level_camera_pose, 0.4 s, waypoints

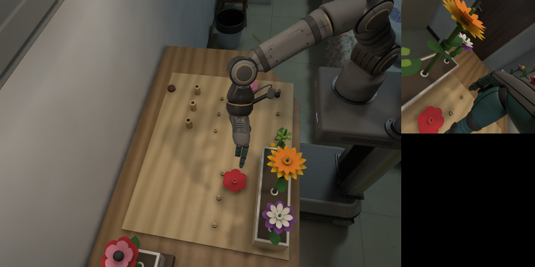R 61 675 368, 1 100 0, -11 0 -99, 55, tips 12 -7 104, 13 85 105, 5 36 63. Base. Camera 878, -6 85 53, 100 7 0
R515669342501600500489500401055t500500500i500500500m500500500 B500500500

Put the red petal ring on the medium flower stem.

R511704338500600499535499406055
